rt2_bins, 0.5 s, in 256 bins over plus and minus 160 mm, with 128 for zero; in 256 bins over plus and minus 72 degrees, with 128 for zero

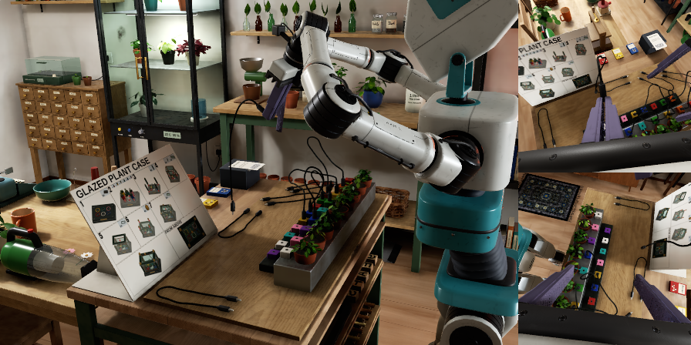R 490 -29 316, -4 46 -89, 100 8 0, 120. L 510 141 398, 51 -18 -84, -24 -97 7, 4. Base. Camera -57 1386 721, 41 -85 -33, -90 -43 -3

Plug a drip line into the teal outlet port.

0 129 130 129 128 128 128 17 93 119 206 128 111 121 255 128 128 128
